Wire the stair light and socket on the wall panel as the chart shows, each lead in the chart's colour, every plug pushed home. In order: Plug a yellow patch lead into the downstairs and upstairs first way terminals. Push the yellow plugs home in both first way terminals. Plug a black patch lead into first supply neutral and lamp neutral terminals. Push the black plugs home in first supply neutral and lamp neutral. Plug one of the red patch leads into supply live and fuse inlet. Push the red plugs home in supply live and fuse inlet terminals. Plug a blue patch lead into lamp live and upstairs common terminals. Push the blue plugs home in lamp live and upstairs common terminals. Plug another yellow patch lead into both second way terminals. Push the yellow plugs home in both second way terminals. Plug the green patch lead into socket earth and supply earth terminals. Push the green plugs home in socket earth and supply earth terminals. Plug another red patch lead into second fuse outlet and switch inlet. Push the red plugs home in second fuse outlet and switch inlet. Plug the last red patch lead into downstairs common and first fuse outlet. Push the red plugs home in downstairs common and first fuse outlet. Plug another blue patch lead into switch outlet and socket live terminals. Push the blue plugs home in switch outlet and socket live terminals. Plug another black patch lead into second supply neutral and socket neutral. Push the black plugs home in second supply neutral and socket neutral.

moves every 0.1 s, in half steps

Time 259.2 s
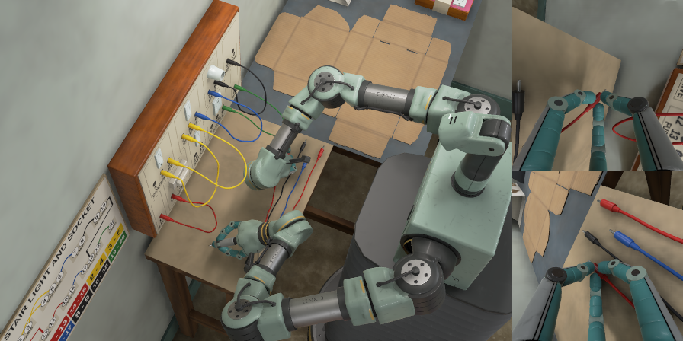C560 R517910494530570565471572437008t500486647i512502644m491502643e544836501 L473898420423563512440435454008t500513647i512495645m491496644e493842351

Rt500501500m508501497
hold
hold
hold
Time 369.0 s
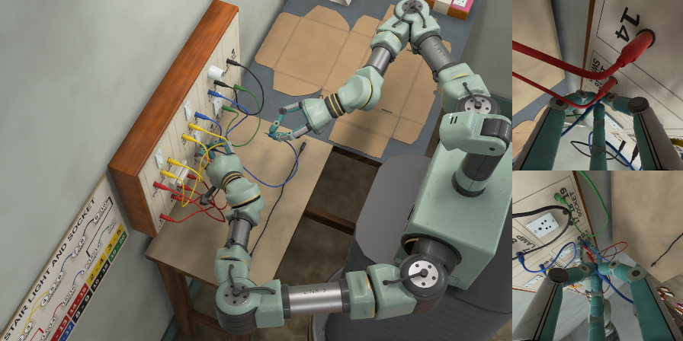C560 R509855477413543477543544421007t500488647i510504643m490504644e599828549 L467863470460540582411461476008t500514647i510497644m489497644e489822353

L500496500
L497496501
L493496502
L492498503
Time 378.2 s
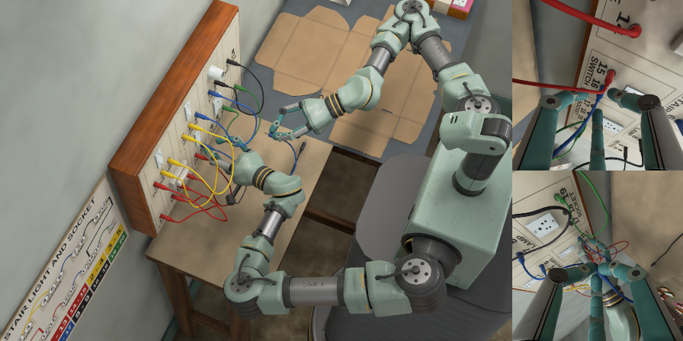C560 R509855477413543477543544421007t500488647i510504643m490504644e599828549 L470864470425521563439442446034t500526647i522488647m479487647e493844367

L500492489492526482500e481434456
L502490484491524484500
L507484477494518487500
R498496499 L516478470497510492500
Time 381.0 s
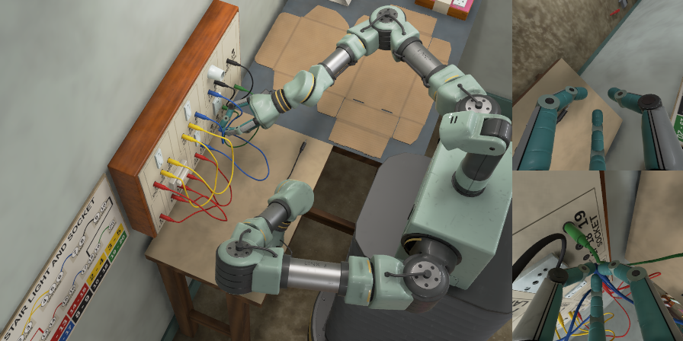C560 R477863486413544477543543421007t500488647i510504643m490504644e583828543 L490890398453574451464434434036t500526647i523487647m478487647e489816371

L474546447481470488500e500544483
L468546451483474489500e501550477
L468540462488480493500e501544477
L472530472493488495500
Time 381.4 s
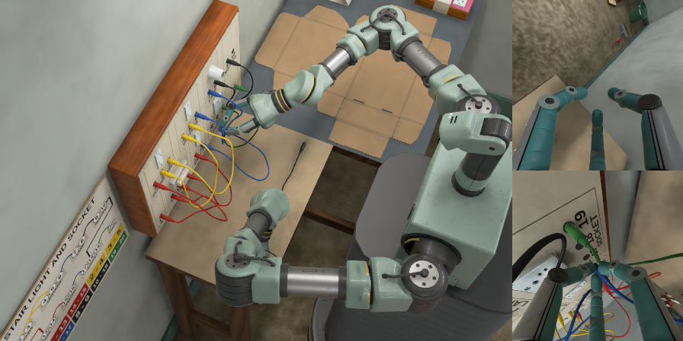C560 R476863486413544477543543421007t500488647i510504643m490504644e583828543 L484899389469570436471429436036t500526647i523487647m478487647e489823367

L482516485496494499500
hold
hold
hold
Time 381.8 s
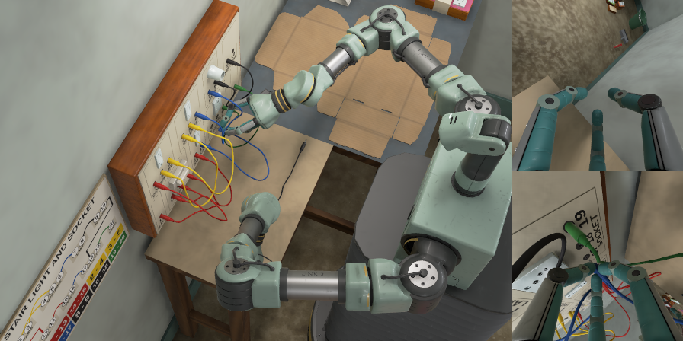C560 R477862486413544477543543421007t500488647i510504643m490504644e583828543 L482901387471569434472428437036t500526647i523487647m478487647e489825366

hold
hold
hold
L502498501
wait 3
R500498500
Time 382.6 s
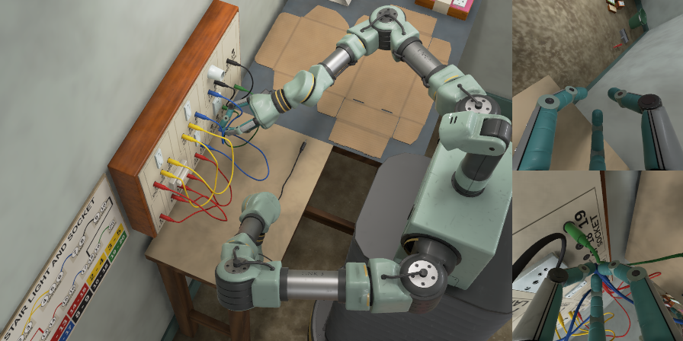C560 R476862486413544477543543421007t500488647i510504643m490504644e583828543 L482901388471569434472428437036t500526647i523487647m478487647e489825366

R497498501
R497498503499498502500
R495496502
R494498504
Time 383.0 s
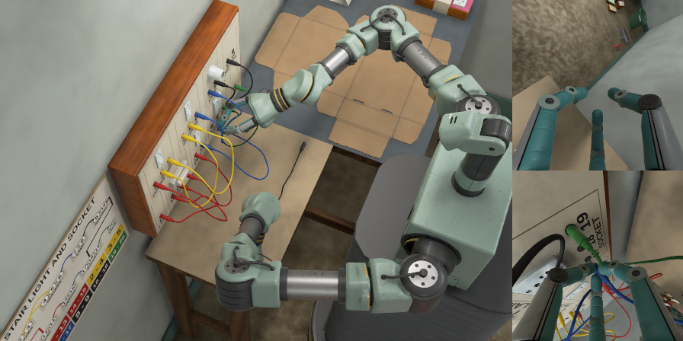C560 R475862487413543476543543421007t500488647i510504643m490504644e583828543 L482901388471569434472428437036t500526647i523487647m478487647e489825366

R492496503
R496498500502500501500
R498496499
hold
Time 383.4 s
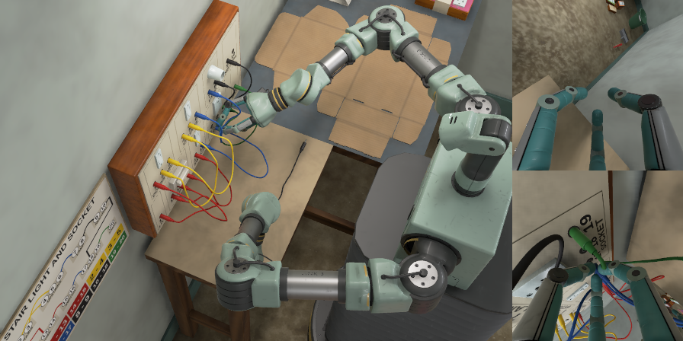C560 R474862487413543477543544421007t500488647i510504643m490504644e582828542 L482901388471569434472428437036t500526647i523487647m478487647e489825366

hold
hold
hold
R500498500
R497498501
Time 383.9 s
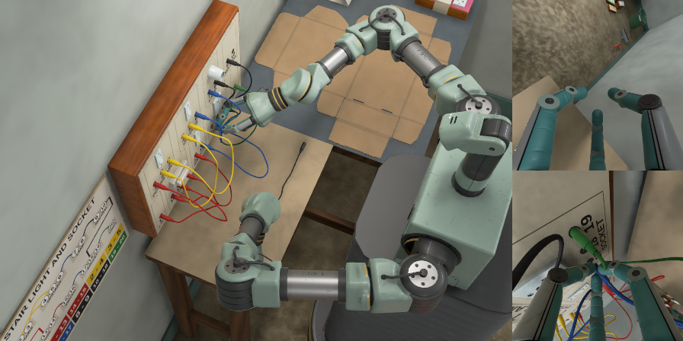C560 R474862488413543477543544421007t500488647i510504644m490504644e582828542 L482901388471569434472428437036t500526647i523487647m478487647e489825366

R493498502
R493496502
R493496502
R495498502
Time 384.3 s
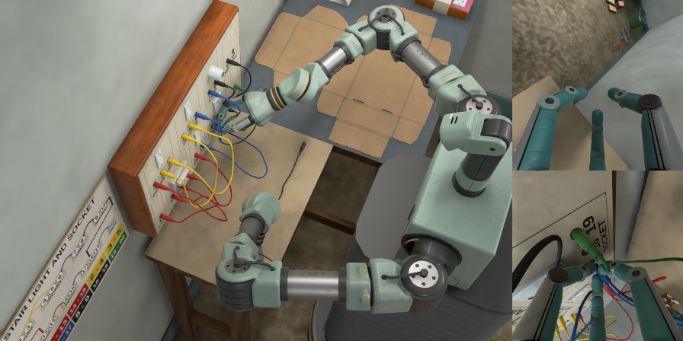C560 R473862488413543477543544421007t500488647i510504644m490506644e582828542 L482901387471569434472428437036t500526647i523487647m478487647e489825366

R496498500
hold
hold
Rt500495500i505505503m495503503
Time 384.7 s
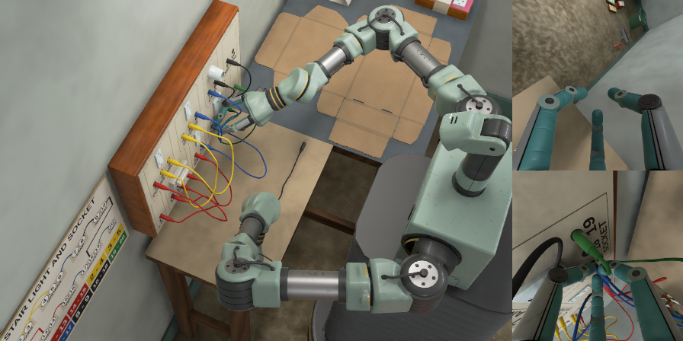C560 R473862488413543477543544421008t500488647i510504644m490506644e581828542 L482901388471569434472428437036t500526647i523487647m478487647e489825366

Rt500491500i509507504m491506503
Rt500490500i510508504m490506503
Rt500491500i506505502m494504501
Ri501501500m499500500
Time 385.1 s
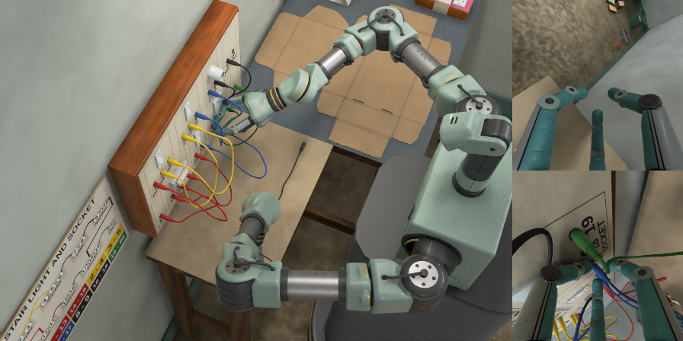C560 R473863488413543477543544421027t500481645i519512647m481511647e581828542 L482901387471569434472428437036t500526647i523487647m478487647e489825366

Rt500493501i499499499m502499499
Rt500493502i498498499
hold
Rt500493503
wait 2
R497494503500500500500
R497496503501502503500
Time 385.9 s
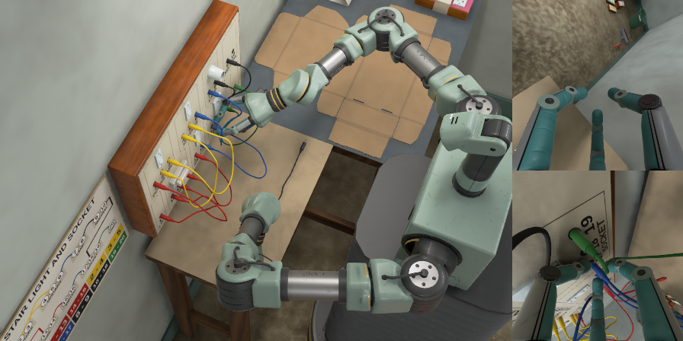C560 R473863488413543477542544421024t500480646i517510647m483510646e581829542 L482901387471569434472428437036t500526647i523487647m478487647e489825366

R498498499503510508500
R501500496506518513500t500494503
R505500493506526517500
R506502491506532522500
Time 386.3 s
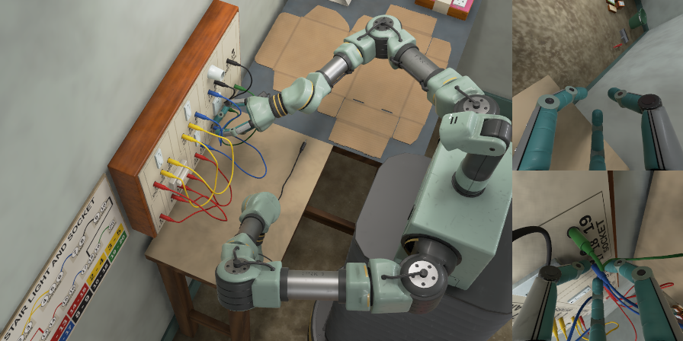C560 R473863487408537487532549419025t500479647i517510646m483510646e581836540 L482901388471569434472428437036t500526647i523487647m478487647e489825366

R506500490508534524500
R506502490507536526500
R506500490506534524500t500499500
R507502488505530521500t500504498
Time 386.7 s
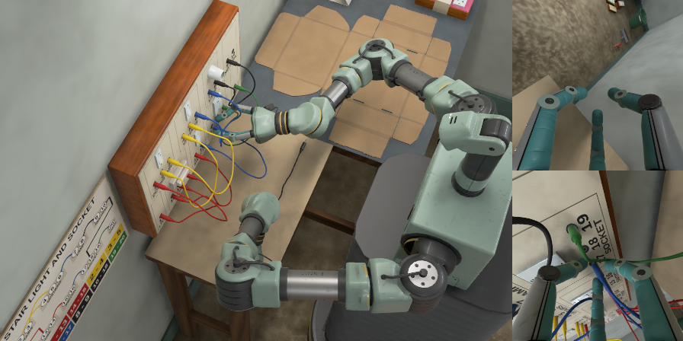C560 R474864487403523508506555417028t500475649i517510646m483510646e579852533 L482901388471569434472428437036t500526647i523487647m478487647e489825366

R506498491505520515500t500505498
R504498495503512510500
hold
Rt500501500
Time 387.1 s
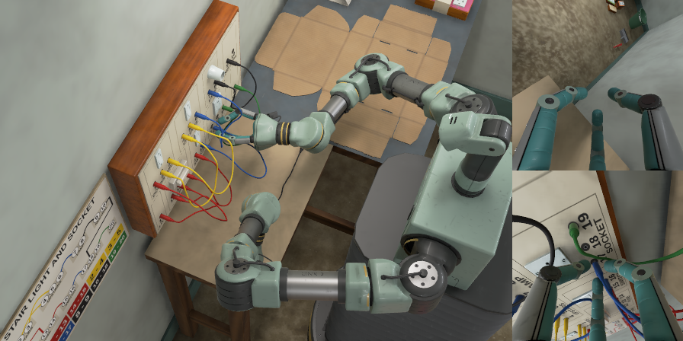C560 R474863486403516518494556418025t500479647i517510646m483510646e577858528 L482901387471569434472428437036t500526647i523487647m478487647e489825366

R503498499
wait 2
Rt500503500i498499500m502499500
R501498498t500506500i496498500m504498500
Ri496498500m504498500
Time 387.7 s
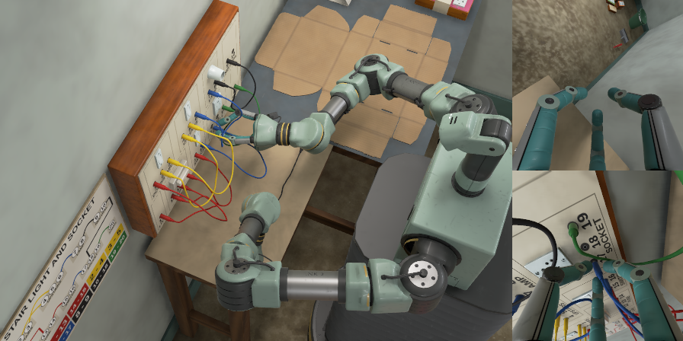C560 R474864486403516518494556418018t500484647i515509647m485509646e577859528 L482901387471569434472428437036t500526647i523487647m478487647e489825366

Rt500506500i496498500m504497500
Rt500506500i496497500m504497500
Rt500506500i496497500m504497500
Rt500501499i496497500m504498500
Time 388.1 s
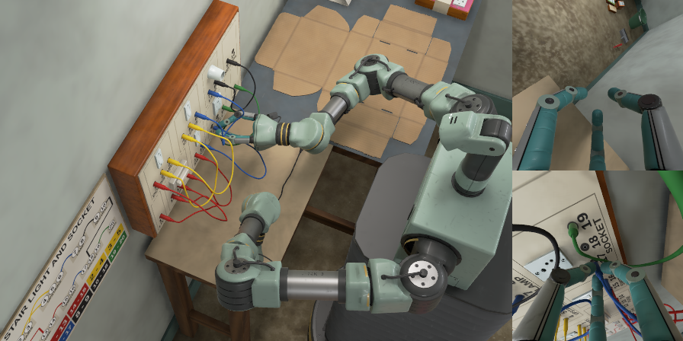C560 R474864486403516518494556418009t500489648i512507648m489506647e577859528 L482901387471569434472428437036t500526647i523487647m478487647e489825366

Ri500500499m502499500
Rt500511495i488493493m511494494
Rt500521489i477487484m522487484
Rt500528482i468482473m531482473
hold
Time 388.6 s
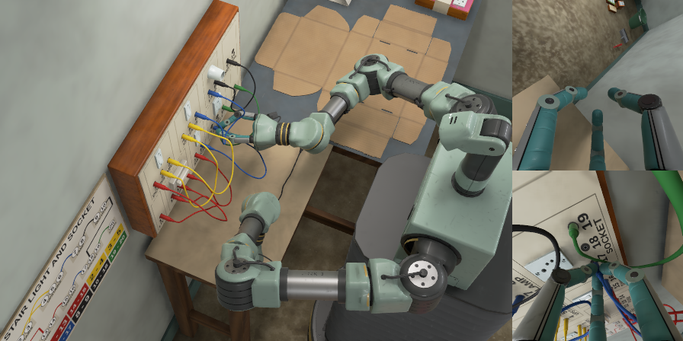C560 R474863486403516518494556418005t500491646i510506646m491505646e577859528 L482901388471569434472428437036t500526647i523487647m478487647e489825366

Ri469482474m530483474
hold
hold
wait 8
R498498499
